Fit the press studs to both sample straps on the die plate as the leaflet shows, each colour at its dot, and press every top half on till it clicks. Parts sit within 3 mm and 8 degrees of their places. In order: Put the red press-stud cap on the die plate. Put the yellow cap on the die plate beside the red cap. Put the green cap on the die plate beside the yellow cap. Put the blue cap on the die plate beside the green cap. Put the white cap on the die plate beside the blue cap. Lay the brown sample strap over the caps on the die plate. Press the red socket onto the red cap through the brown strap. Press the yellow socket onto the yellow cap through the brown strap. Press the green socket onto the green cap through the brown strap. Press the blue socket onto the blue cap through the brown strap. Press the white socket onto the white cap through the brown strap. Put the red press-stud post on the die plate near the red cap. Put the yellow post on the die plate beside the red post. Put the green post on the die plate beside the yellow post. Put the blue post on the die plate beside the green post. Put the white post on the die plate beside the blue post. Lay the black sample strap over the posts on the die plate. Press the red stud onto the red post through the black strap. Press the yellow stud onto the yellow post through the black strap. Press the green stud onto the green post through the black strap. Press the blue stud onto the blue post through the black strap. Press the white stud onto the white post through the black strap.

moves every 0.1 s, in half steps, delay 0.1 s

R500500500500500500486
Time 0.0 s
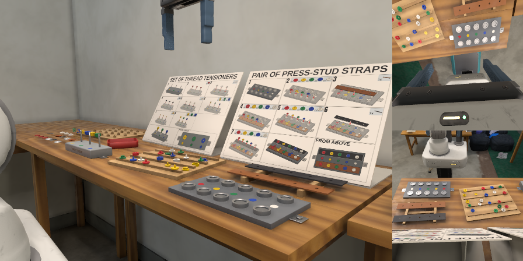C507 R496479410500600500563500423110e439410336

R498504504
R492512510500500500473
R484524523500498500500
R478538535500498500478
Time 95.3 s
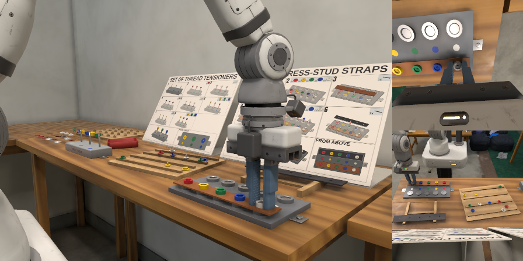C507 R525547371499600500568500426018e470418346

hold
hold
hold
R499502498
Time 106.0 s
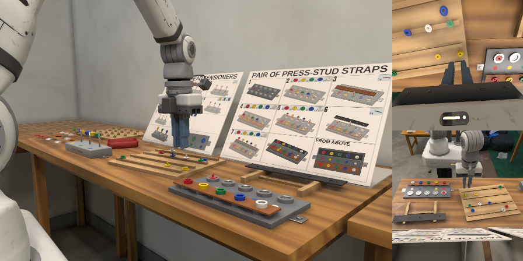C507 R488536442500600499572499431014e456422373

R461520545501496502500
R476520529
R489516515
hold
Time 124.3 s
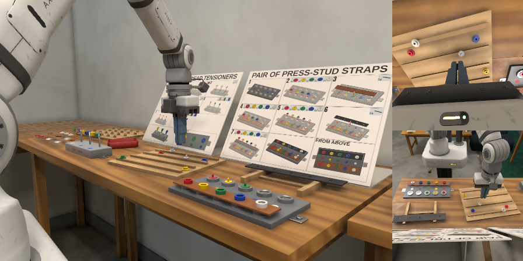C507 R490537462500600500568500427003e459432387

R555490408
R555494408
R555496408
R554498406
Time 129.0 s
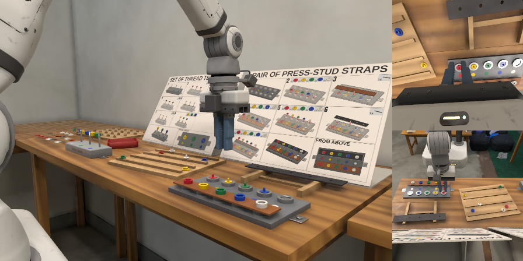C507 R514534426500600499568499426014e466422366

R449504594
R450506596
R452508595
R452510592
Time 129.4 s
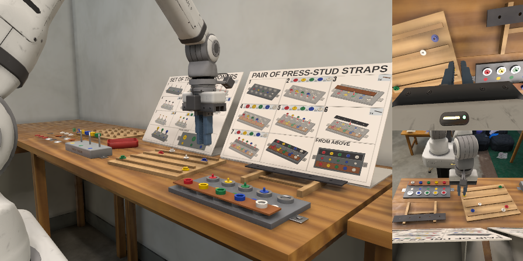C507 R503535446500600499568499426014e463426377

R456512580
R464514567
R474514547
R485514530
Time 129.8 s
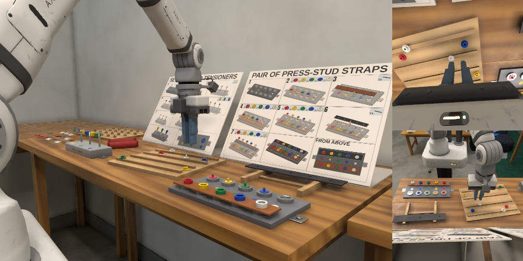C507 R495538463500600499568499427014e461433388

R494508512
R498502504
hold
R500500500
R500502500
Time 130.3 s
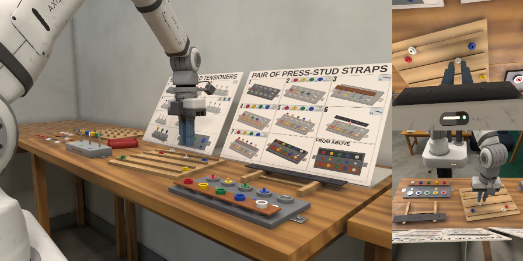C507 R493539465500600499568500426014e461435391

R502512499
R502524499
R500530500
R500528500
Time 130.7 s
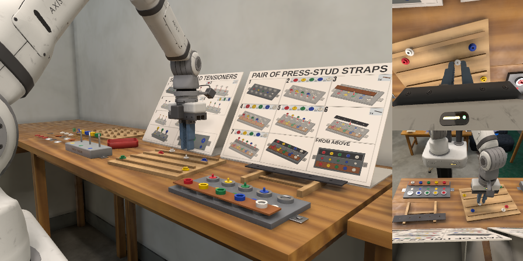C507 R494543465500600499568500426014e461436392

R499520498
R500514500
R500508500
R500506500
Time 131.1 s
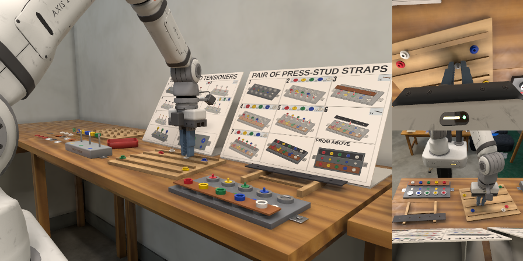C507 R493547465500600499568500426014e462438393

hold
hold
R500498500500500500486
hold
hold
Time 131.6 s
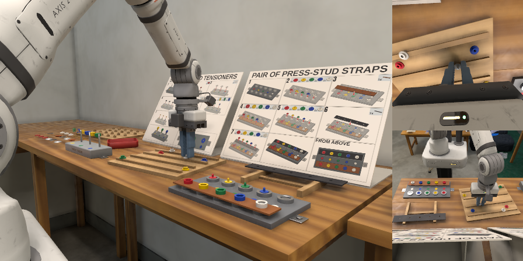C507 R493548465500600499568500426014e462438394

hold
hold
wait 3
R500490500
R500476497
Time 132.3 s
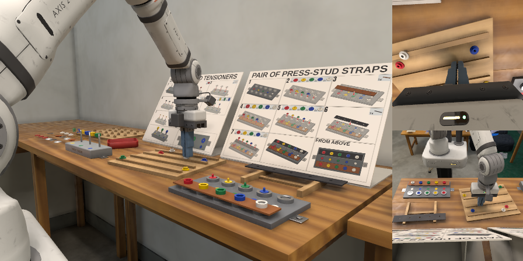C507 R493547465500600499568500426003e462438394

R507462485
R518456466
R532456441
R544464420
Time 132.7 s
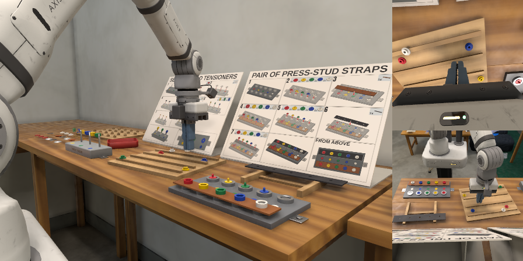C507 R495541462500600499568500427003e462434389

R550476411
R551484408
R552490407
R552494407
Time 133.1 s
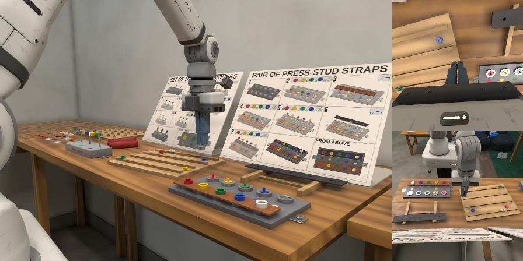C507 R505535444500600500568500427003e464427377

R552496407
R552498407
R552502407
R552504407
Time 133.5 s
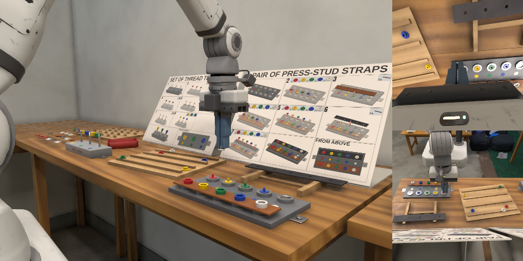C507 R516534425500600500568500427003e466422366

R552506407
R552506407
R552510407
R552512410
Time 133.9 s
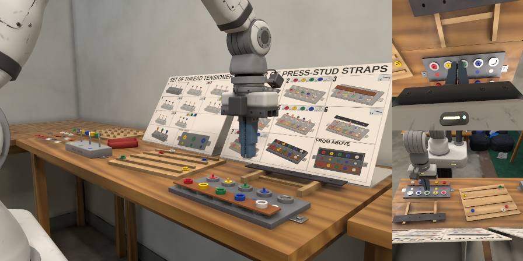C507 R528535405499600500568500426003e470420358

R544514420
R536514433
R525514456
R517514471
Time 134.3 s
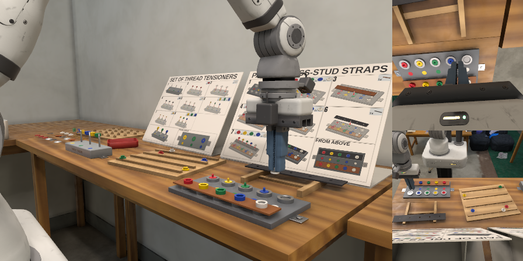C507 R537538388499600500568500426003e474421352

hold
R502502496
hold
hold
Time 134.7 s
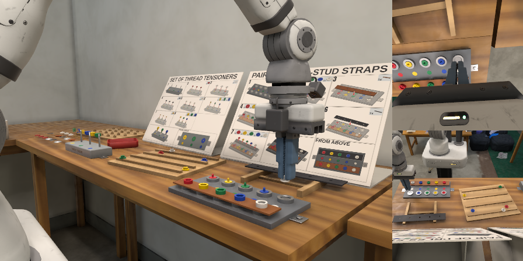C507 R539540384500600500568500427003e476421351

R500514500
R502526499
R502532499
R502528499
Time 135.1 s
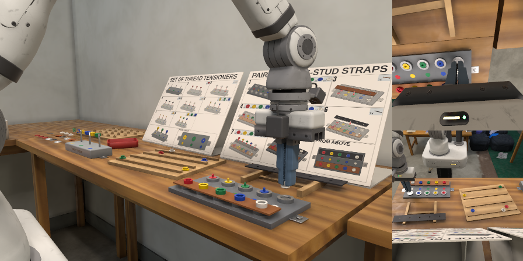C507 R540544384500600500568500426003e478422352

R500520500
R501514502
R500508500
R500506500
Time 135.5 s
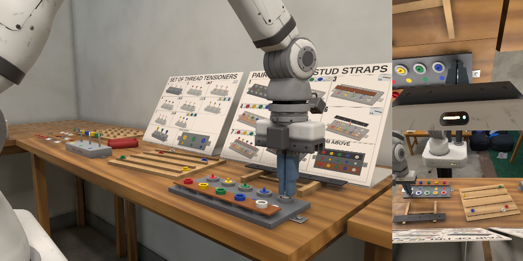C507 R540548384500600500568500426003e480424353

hold
hold
R500500500500500500511
hold
hold
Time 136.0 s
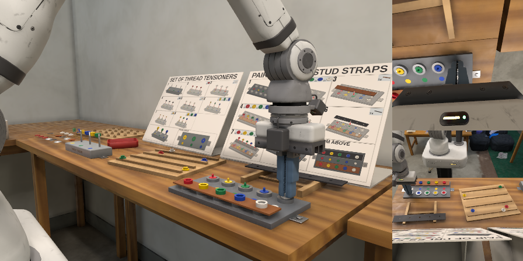C507 R540548384500600499568500426005e481424353

hold
R500498500
R500492500
R500486500500498500505
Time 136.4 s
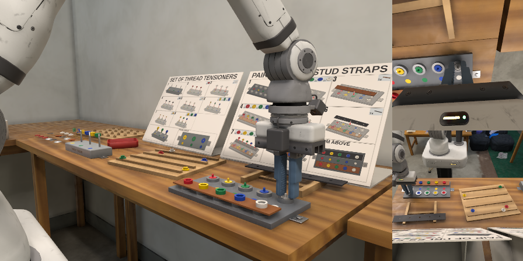C507 R540548384500600499568500426014e481424353

R500476503500490500500
R502466506500478500507
R505458518500466500500
R510456532500456500504
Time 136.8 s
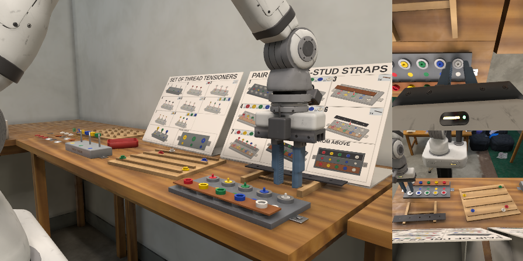C507 R540542385500600500575500434024e478423352

R517466545500448500500
R518478551500444500505
R521488554500442500500
R520492557500440500505
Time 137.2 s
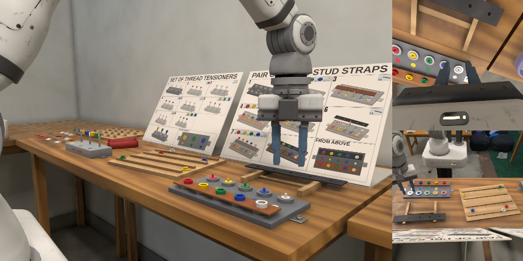C507 R543536395500600500595500467033e478423355

R521498558500440500500
R521502558500440500505
R520506557500440500500
R520508557500440500505
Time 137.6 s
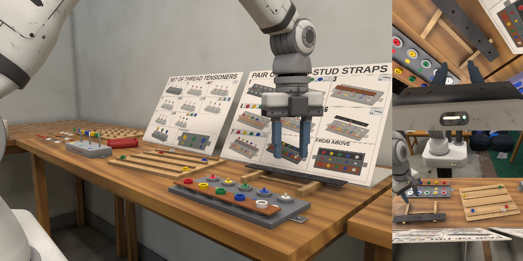C507 R548536407500600499599500511043e482428361

R520512557501440502500
R521514554501440502500
R518516546500446500500
R514518537502456499500
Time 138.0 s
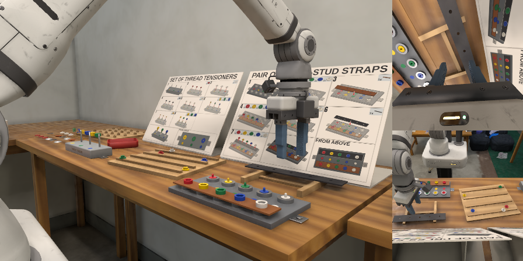C507 R552538419499600499585501552048e487434369

R507516524502466499500
R505512514502476499500
R502508506500488500500
R501502502500496500500
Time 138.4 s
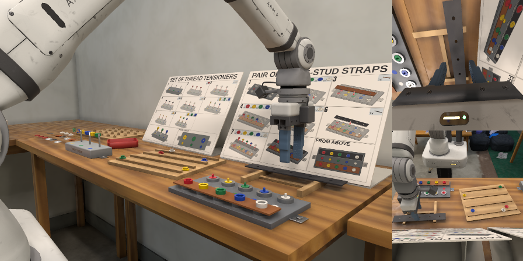C507 R554542424499600500571501570048e489438373

hold
hold
hold
R500514500
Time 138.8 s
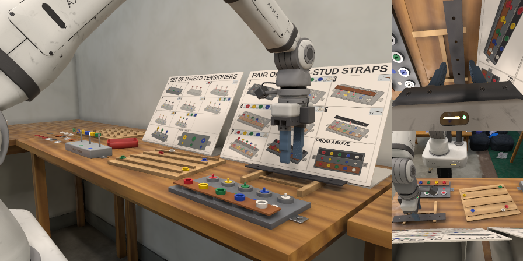C507 R554542424499600500570501571048e490439373

R502526499
R502532499
R500528500
R500520500
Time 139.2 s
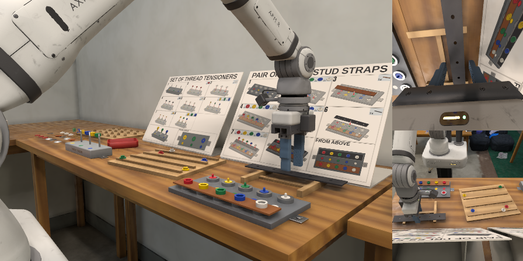C507 R554547423499600500571501571048e491440374

R500514500
R499508498
R499504498
R500502500
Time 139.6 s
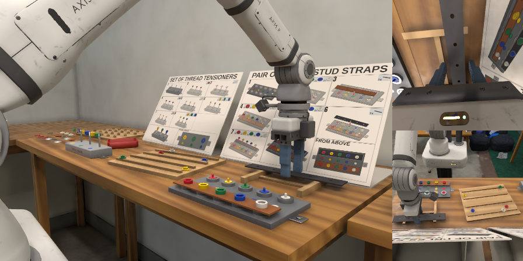C507 R554550423499600500571501571048e492442374

R500500500500500500481
hold
hold
hold
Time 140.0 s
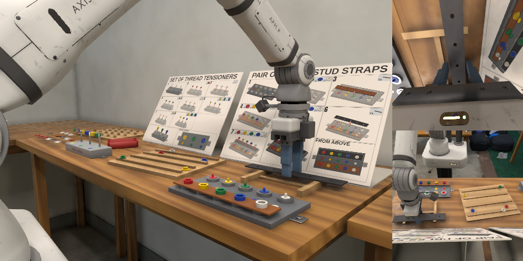C507 R554550423499600500571501571034e492442375

R500500500
hold
R500500500500500500494
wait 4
R500490500
R499480498
R494462495
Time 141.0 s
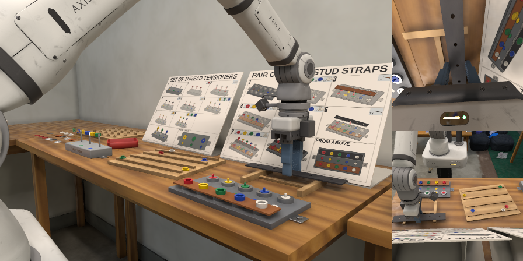C507 R554549424499600500571501571034e492441374

R484450487500502500500
R463448472
R443456457500502500500
R430474449500502500500
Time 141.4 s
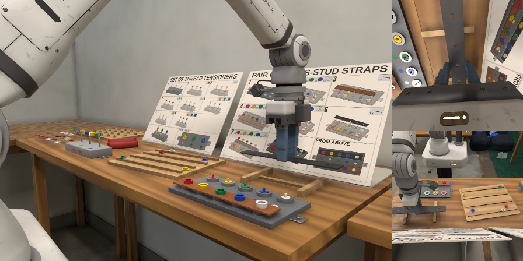C507 R549539419500600500571500570034e487435370

R427490444
R427504444498502501500
R428510446498504501500
R435516453
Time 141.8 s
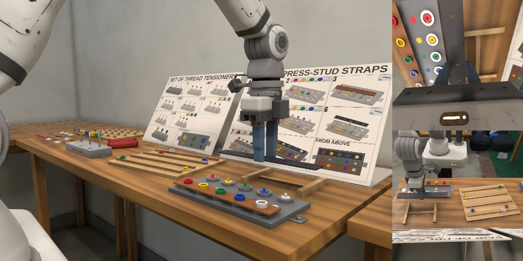C507 R533538408500600500572500569034e476424362

R448520461500502500500
R467520474
R482518485
R491512494
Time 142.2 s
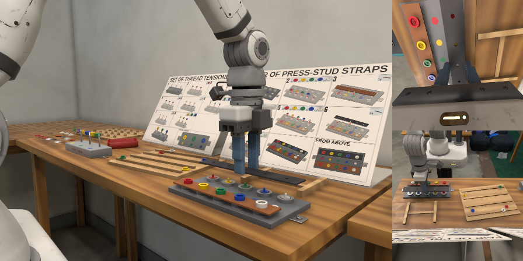C507 R524541400500600500573500568034e470420357

hold
R500498500
hold
hold
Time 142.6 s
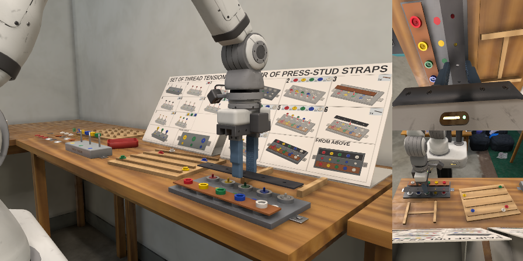C507 R523542400500600499573501568034e470420357

hold
R502510499
R503520500
R503522500
R502516499
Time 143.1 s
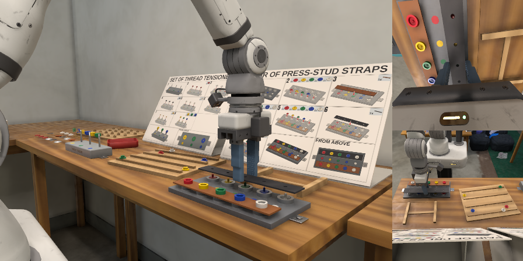C507 R524545400500600499573501568034e471421358

R502512499
R500510500
R500510500
R499506498
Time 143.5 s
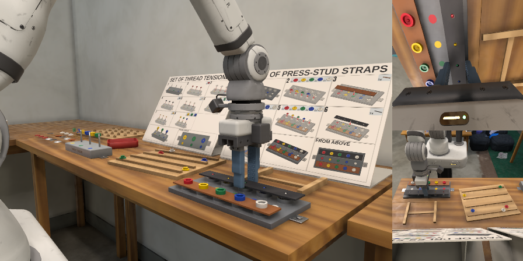C507 R524548400500600499573500568034e472422360

R499504498
R500502500
hold
hold
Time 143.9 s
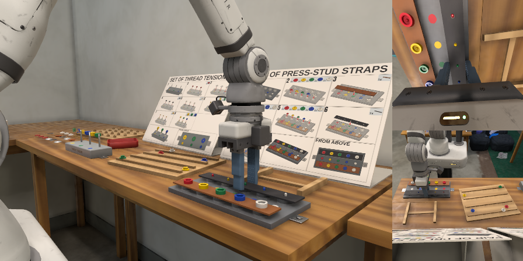C507 R524549400500600500573501568034e473422360

hold
R500500500500500500513
hold
hold
hold
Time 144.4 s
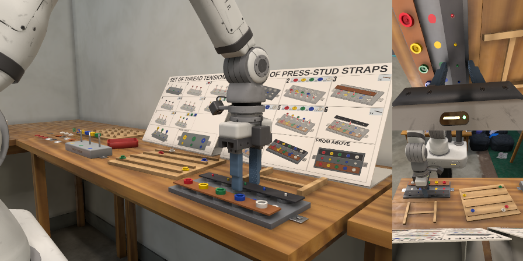C507 R524549400500600500573501568047e473423360

R500494500
R500484500
R494470509500504500471
R484458523500512500500
